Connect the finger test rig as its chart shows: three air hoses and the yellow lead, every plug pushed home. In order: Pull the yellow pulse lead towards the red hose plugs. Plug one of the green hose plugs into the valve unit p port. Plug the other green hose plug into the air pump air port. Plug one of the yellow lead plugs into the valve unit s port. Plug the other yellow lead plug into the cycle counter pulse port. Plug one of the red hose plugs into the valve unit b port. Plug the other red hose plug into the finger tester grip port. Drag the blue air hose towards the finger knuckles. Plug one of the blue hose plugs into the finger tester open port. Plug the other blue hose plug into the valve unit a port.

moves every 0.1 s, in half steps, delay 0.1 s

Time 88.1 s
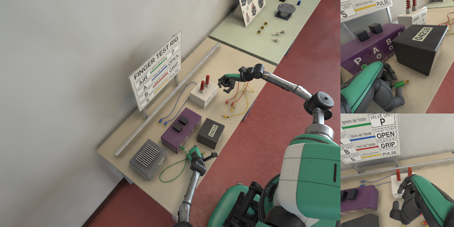C558 R560739443451577458453517587011t517529606i517566608m506543574r490540566l478539559e669717402 L530796367536592516543499410012t517472606i517434608m506457574r490460566l478461560e500722259

hold
L500500502
L501504504
L501506504500502502500
L500510502
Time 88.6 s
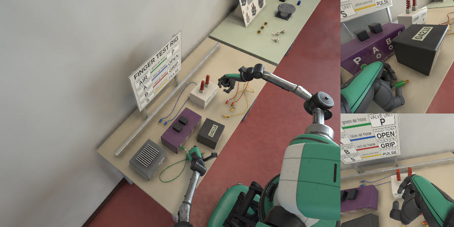C558 R560739443451577458453517587011t517529606i517566608m506543574r490540566l478539559e669717402 L530796367536592516543499410012t517472606i517434608m506457574r490460566l478461560e500722260

L500512502
L500512500
L500510500
L500508498
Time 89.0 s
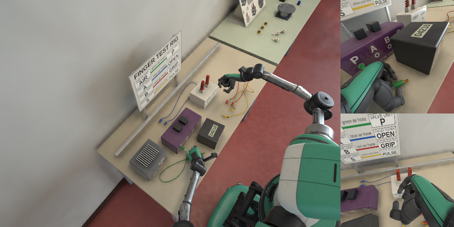C558 R560739443451577458453517587011t517529606i517566608m506543574r490540566l478539559e669717402 L530798368535592516542500409012t517472606i517434608m506457574r490460566l478461560e500723261

hold
L500500500
hold
hold
Lt500500501
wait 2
Lt500495500i501505500
L500500500
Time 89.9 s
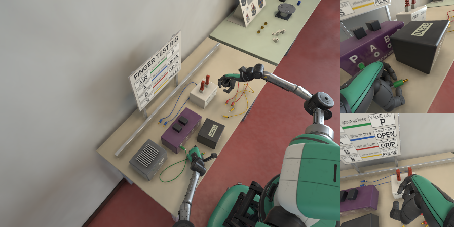C558 R560739443451577458453517587011t517529606i517566608m506543574r490540566l478539559e669717402 L530799368535592516543500410011t518472606i517434608m506457574r490460566l478461560e500724261

Li501505500
Li501505500
Li500505500
Li500503500
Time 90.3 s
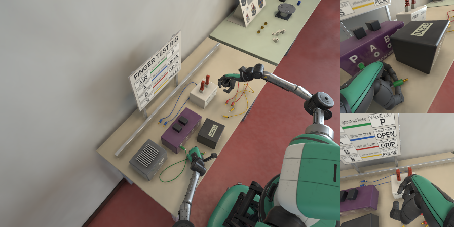C558 R560739443451577458453517587011t517529606i517566608m506543574r490540566l478539559e669717402 L530799368535592516543500410004t518467606i519440608m506457574r490460566l478461560e500724261

Lt500500499i500502498m500500499r500500499l500500499
Lt501496497i501504496m500500497r500500497l501500497
L500498498t501495497i501505496
Lt500498499i500502499m500500497r500500497
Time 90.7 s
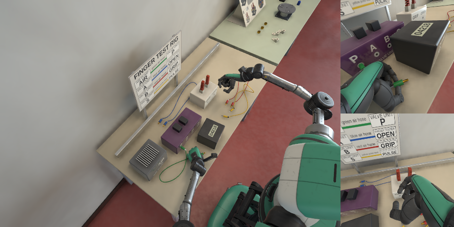C558 R560739443451577458453517587011t517529606i517566608m506543574r490540566l478539559e669717402 L530799368535592516543500410003t518467606i519442607m506457573r490460565l478461559e500724261

L500498500t500498499i500503500m500500497r500500497l501500497
L500500500m500500497r500500497
Lm500500497r500500497
L500500500i501504498m500500497l500499498
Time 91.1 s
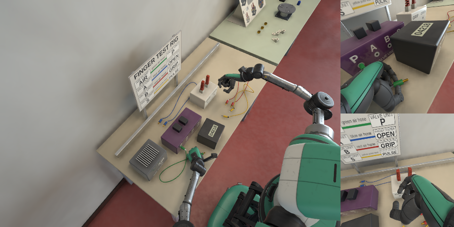C558 R560739443451577458453517587011t517529606i517566608m506543574r490540566l478539559e669717402 L530799368535592516543500410002t518466606i518441608m506456569r490460561l479461555e500724261

hold
L500494500500498500500t500497499i501506497m500500497r500499498
L500486498500492498500m500499498l500499498
L495474495500482498500t500495498i501507497m500499498r500499498
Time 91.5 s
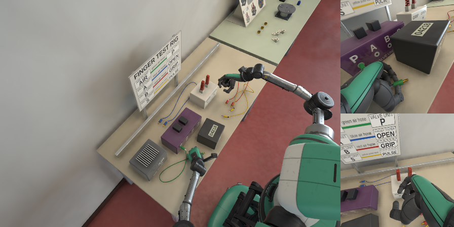C558 R560739443451577458453517587011t517529606i517566608m506543574r490540566l478539559e669717402 L530798368535592517544500410002t518466606i518442608m506456565r490460559l479460553e500724260

L491466488497470497500m500499498
L482458482497458495500r499499499l500499499
L474454473496448493500t500494498i501507497r499499499
L466454468496442491500t501493497i502508496
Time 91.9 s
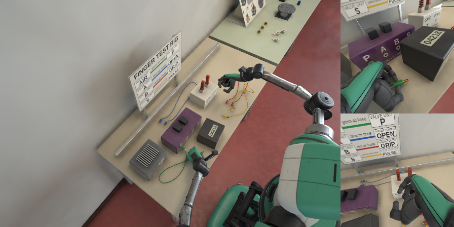C558 R560739443451577458453517587011t517529606i517566608m506543574r490540566l478539559e669717402 L528792366533592522560497420002t518466606i518442608m506455563r490459557l479459552e500724256

L460458466498438490500t501491496i502510495r500499499
L457464462498438492500t501490495i502511494
L457470460498438492500t501489495i502512493r500498499
L455474461500438490500t501487494i502512492
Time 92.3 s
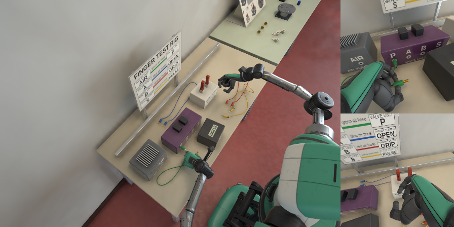C558 R560739443451577458453517587011t517529606i517566608m506543574r490540566l478539559e669717402 L519783359527590534588492453002t518466606i518443608m506455563r490458556l478458551e499724251

L455476463502438489500
L453478461502438491500i500512492
L453482461502436491500t504487493i495510494e498494500
L453484463502436491500
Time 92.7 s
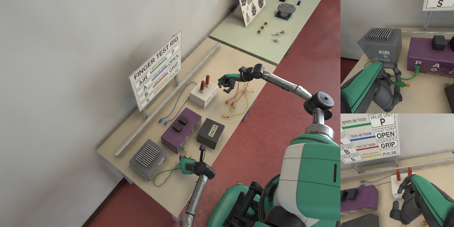C558 R560739443451577458453517587011t517529606i517566608m506543574r490540566l478539559e669717402 L509778352514588545599486495000t515465606i525445607m506455563r490457556l478458551e499724248

L455488465502438491500
L456492467505438493500
L456496469507436494500
L460500474507438494500
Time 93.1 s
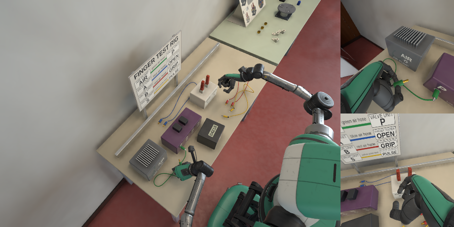C558 R560739443451577458453517587011t517529606i517566608m506543574r490540566l478539559e669718402 L498775344495586551588480543002t517466606i519443608m506455563r490457556l478458551e499725249

L465508479505442495500t502489494i502510494
L472512486505450497500t502493496i501507496e502500526
L482514494504462499500t502495497i501505497e501492524
L489510498502476500500e500494518
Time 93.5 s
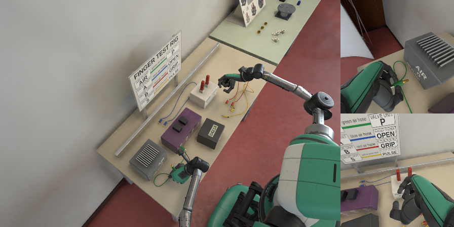C558 R560739443451577458453517587011t517529606i517566608m506543574r490540566l478539559e669717402 L490776340477584549564475573002t518466606i518443608m506455563r490457556l478458551e500725254

L496506501
Lt500494497
hold
hold
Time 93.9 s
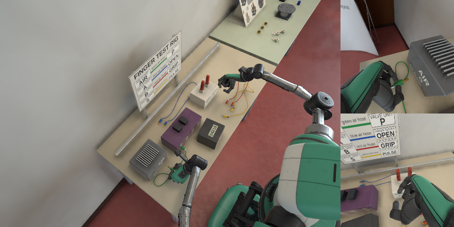C558 R560739443451577458453517587011t517529606i517566608m506543574r490540566l478539559e669718402 L489777340474584548559474577002t519466606i519443608m506455563r490457556l478458551e500725255

L495508503501502496500
L488518509504506489500
L481532516508510480500
L478540519512514473500
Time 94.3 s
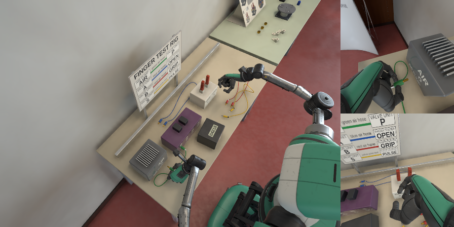C558 R560739443451577458453517587011t517529606i517566608m506543574r490540566l478539559e669717402 L488780341480584550559470575002t518466606i519443608m506455563r490457556l478458551e500726254

L473538518515514474500
L473530516516512480500t500493496i501507496
L479520515513508487500t500492496i501508496
L482510512508504492500t501491495i502509495
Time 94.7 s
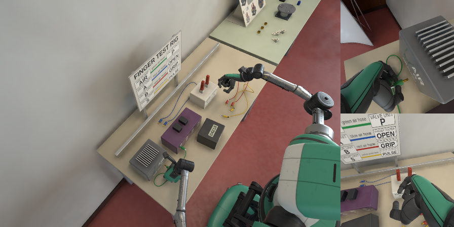C558 R560739443451577458453517587011t517529606i517566608m506543574r490540566l478539559e669718402 L484787345497582558559455567002t518466606i519443608m506455563r490457556l478458551e500728251

Lt501490495
hold
L500500500502500500500
hold
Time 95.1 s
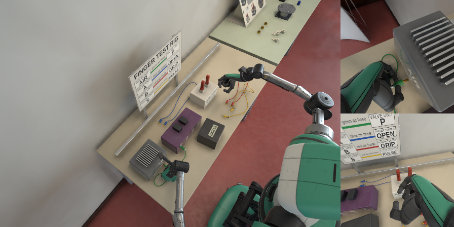C558 R560739443451577458453517587011t517529606i517566608m506543574r490540566l478539559e669718402 L482788347501579561558450564002t518466606i519443608m506455563r490457556l478458551e500729250

hold
L495500503497494497500
L492500508495490495500
L492500510495492497500
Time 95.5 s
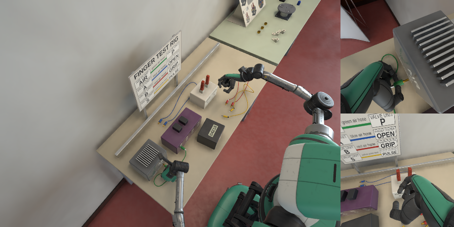C558 R560739443451577458453517587011t517529606i517566608m506543574r490540566l478539559e669718402 L481789347501580560556450566002t518466606i519443608m506455563r490457556l478458551e501729252

L495500507
L495500503
L495498503
hold
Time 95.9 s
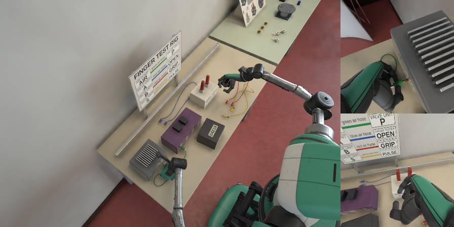C558 R560739443451577458453517587011t517529606i517566608m506543574r490540566l478539559e669718402 L480789348500581559554450568002t518466606i519443608m506455563r490457556l478458551e501729254

Lt502490495i501510494
hold
hold
L503498495t503488494i503512494
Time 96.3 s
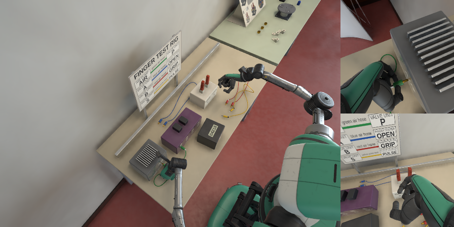C558 R560739443451577458453517587011t517529606i517566608m506543574r490540566l478539559e669718402 L480789349500581559554450568002t517466606i518443607m506455563r490457556l478458551e501729254

L508498492t503487493i503512493
L508500492t502486493i501514492
Lt502489495i495510494
L500504500500498498500t502494497i497506497
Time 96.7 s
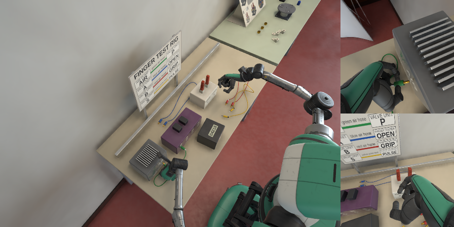C558 R560739443451577458453517587011t517529606i517566608m506543574r490540566l478539559e669718402 L481789347500581559554450568002t517466606i520443608m506455563r490457556l478458551e501729253

L497504505
L497504505498498498500
Li501506497
hold
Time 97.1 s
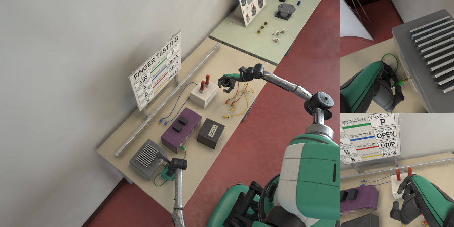C558 R560739443451577458453517587011t517529606i517566608m506543574r490540566l478539559e669718402 L480790348500581558552450569002t519466606i518443608m506455563r490457556l478458551e501729254

hold
L498500500505510505500
L494500501508518510500
L494500499508516508500
